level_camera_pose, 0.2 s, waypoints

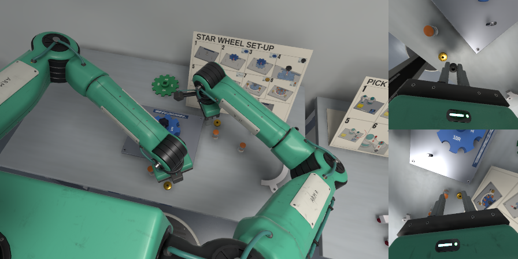R 47 705 432, 1 100 1, -30 -1 95, 42. L -59 746 226, 0 100 1, 92 -1 39, 19. Base. Camera 825, 1 88 47, 100 -1 0
R512676358501600501470499595042 L485686307500600501592499539019 B500500500

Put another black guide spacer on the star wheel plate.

R526676358502600501457500590042 L476686317500600501592500539000
